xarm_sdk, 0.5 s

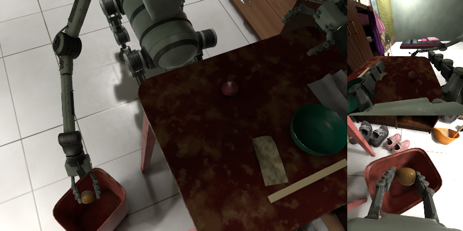R 686 -554 357, 66 -9 -75, -14 -99 -1, 54. L 614 205 840, 13 -99 -7, -98 -14 16, 116. Camera 1017 -394 1489, -41 21 -89, 40 92 4
right.set_servo_cartesian([686.1, -554.0, 357.3, -179.5, -41.5, -8.5])
right.set_gripper_position(398)
left.set_servo_cartesian([614.2, 204.8, 840.3, 113.4, -79.7, -15.8])
left.set_gripper_position(850)

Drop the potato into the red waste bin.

right.set_servo_cartesian([691.9, -563.1, 336.6, -180.3, -41.9, -9.4])
right.set_gripper_position(662)
left.set_servo_cartesian([614.2, 204.8, 840.3, 113.1, -79.8, -15.5])
